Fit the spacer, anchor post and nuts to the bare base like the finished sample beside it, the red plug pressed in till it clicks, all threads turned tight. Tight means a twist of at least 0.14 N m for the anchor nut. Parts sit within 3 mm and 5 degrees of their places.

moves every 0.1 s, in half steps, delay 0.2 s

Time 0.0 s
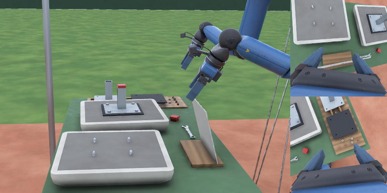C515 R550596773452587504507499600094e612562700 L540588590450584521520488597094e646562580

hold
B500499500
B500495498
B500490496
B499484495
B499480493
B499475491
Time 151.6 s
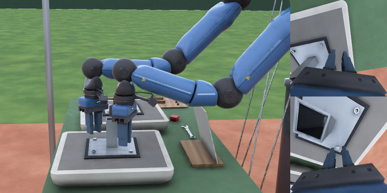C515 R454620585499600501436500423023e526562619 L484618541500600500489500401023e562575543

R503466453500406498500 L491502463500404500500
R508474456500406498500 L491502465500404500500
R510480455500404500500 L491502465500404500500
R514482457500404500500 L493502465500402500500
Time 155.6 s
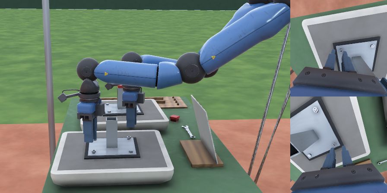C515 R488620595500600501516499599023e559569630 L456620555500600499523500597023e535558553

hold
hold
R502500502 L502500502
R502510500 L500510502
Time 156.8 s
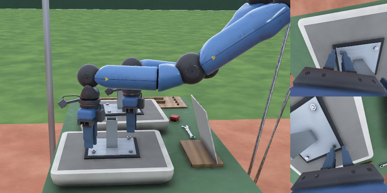C515 R488625594500600500515500599023e559570630 L456625555500600500523500597023e536558553

R486512482500502500500 L513514514500496498500
R489518486 L511520512500496498500
R495522493 L505522505
R498522498 L502522502
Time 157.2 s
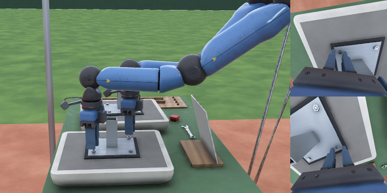C515 R486627592500600500516500599023e557567628 L458627557501600500520500598023e537560554

R498518500 L500516500
R500510500 L500508500
hold
hold
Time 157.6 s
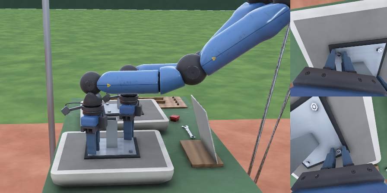C515 R486631592500600500516500599023e557566628 L458631557501600500520500598023e536559554

R500498500500500500477 L502500500500500500477
hold
hold
hold
hold
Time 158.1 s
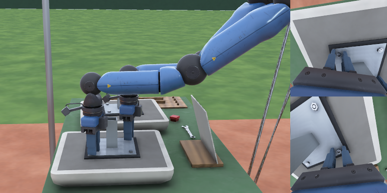C515 R485631591500600500516500599023e556566628 L458632557501600500520500598013e536559554

hold
R502500500500508500500 L500498498500508500500
R500500500500546500500 L500498500500546500500
R500500500500588500500 L500498500500588500500
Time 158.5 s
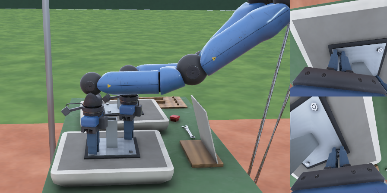C515 R485631592500600500517500599012e557566628 L458632558501600500521500598012e536559554

R500500500500606500500 L500498500500608502500
R500500500500610500500 L500498500502610500500
R500500500500610500500 L500498500502610500500
R500500500500610500500 L500498500500612500500
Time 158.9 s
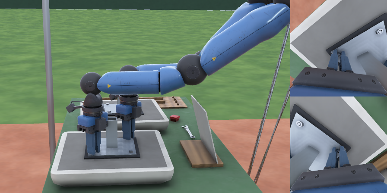C515 R486631592500600500573500568012e557566628 L458632558500600500576500565012e537560554

R500500500500610500500 L500498500500612500500
R500500500500610500500 L500498500500610500500
R500500500500610500500 L500498500500610500500
R500500500500610500500 L500498500502612500500
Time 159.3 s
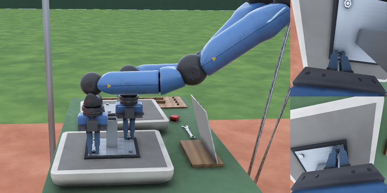C515 R486631592500600500600500492012e557566628 L458632558500600500599500486012e537560554

R500500500500610500500 L500498500502612500500
R500500500500610500500 L500498500500612500500
R500500500500610500500 L500498500500612500500
R500500500500610500500 L500500500500610500500
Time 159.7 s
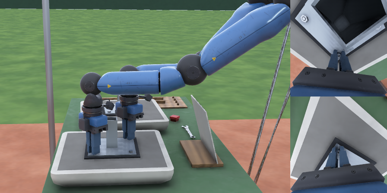C515 R486631592500600500560500420012e557566628 L458632558500600500555500417012e537560554

R500500500500610500500 L500500500500610500500
R500500500500610500500 L500500500500612500500
R500500500500610500500 L500500500500612500500
R500500500500610500500 L500500500500610500500
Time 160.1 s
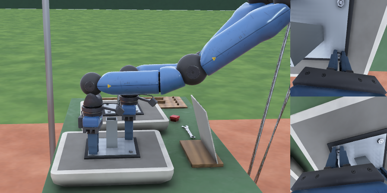C515 R486631592500600500481500402012e557566628 L458632558500600500474500403012e536559554

R500500500500610500500 L500500498500610500500
R500500500500610500500 L500500498502612500500
R500500500500610500500 L500500498502612500500
R500500500500610500500 L500500498500612500500
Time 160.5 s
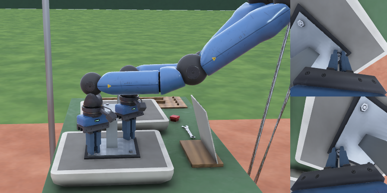C515 R486631591500600500415500448012e557566628 L458632558500600500411500455012e536559554

R500500500500610500500 L500500500500610500500
R500500500500610500500 L500500500500610500500
R500500500500610500500 L500500500500612500500
R500500500500602500500 L500500498500612500500
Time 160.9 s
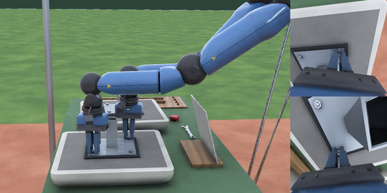C515 R486631591500600500404500529012e556566628 L458632558501600500407501537012e536559554

R500500500500564500500 L500500498502610500500
L500500498502602500500
R500500500500504500500 L500500500500564500500
L500500500500522502500
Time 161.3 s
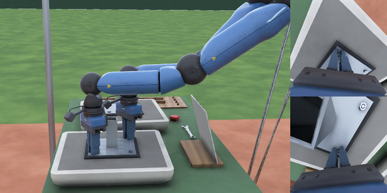C515 R486631591500600500437500577012e556566628 L458632558501600500465500594012e536559554

hold
L500500498500500500500
hold
hold
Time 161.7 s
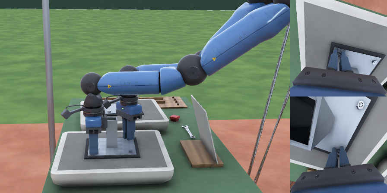C515 R486631591500600500437500578012e556566628 L458632558500600500484500599012e536560554

hold
hold
R500502502
hold
hold
R500502502500500500510 L500500500500500500510
R500502502500500500509 L500500500500500500509
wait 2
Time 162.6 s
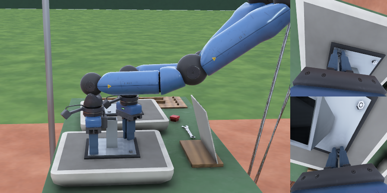C515 R486631591500600500437500578012e556566628 L458632558500600500484500599019e537560554

L500498500
hold
R500498498500474500500 L500498500500474500500
R500498498500428500500 L500500500500428500500
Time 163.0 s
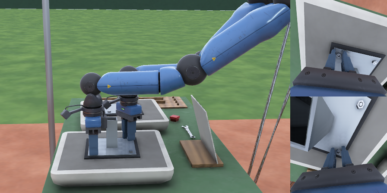C515 R485632592500600500437500578021e556566628 L458632557500600500484500599022e537560554

R500500500500396500500 L500500500500396500500
R502500500500386500500 L502500500500386500500
R502500500500384500500 L502498500500386500500
R500498500500386500500 L500498500500386500500
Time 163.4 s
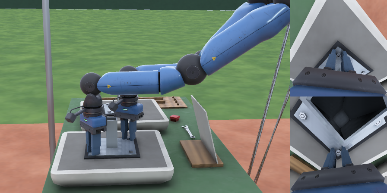C515 R485632592500600500402500520021e556566628 L458632557500600500425500566021e537560554

R500498502500386500500 L500498500500384500500
R500498500500384500500 L500498500500384498500
R500500500500384500500 L500500500500386498500
R500500500500386500500 L500500500498386500500
